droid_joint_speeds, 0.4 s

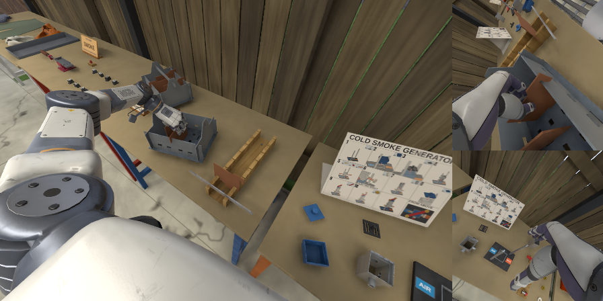R joints -43 80 89 118 93 -98 18, 363 -467 508, 0 0 -100, 100 0 0, 96, tips 15 -12 123, 21 106 124, 4 106 125, -13 107 122, -28 104 102. L joints 63 66 -91 43 145 -71 -132, 515 565 115, 27 1 -96, -9 100 -1, 0, tips 16 -40 125, 22 -53 125, 4 -52 125, -13 -49 122, -28 -49 109. Torso joints 810. Head 33 50. Camera 115 42 717, 54 35 -77, 54 -84 0

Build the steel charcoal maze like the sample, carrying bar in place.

[0.00, 0.01, 0.00, 0.00, 0.00, 0.00, 0.00, 0.00, 0.000, 0.000, 0.000, 0.000, 0.000, 0.000, 0.000, 0.000, 0.000, 0.000, 0.000, 0.000, 0.000, 0.000, 0.000, -0.05, -0.04, 0.06, -0.06, -0.02, -0.02, -0.02, 1.00, 0.000, 0.000, 0.000, 0.000, 0.000, 0.000, 0.000, 0.000, 0.000, 0.000, 0.000, 0.000, 0.000, 0.000, 0.000, -0.001, 0.00, 0.00]
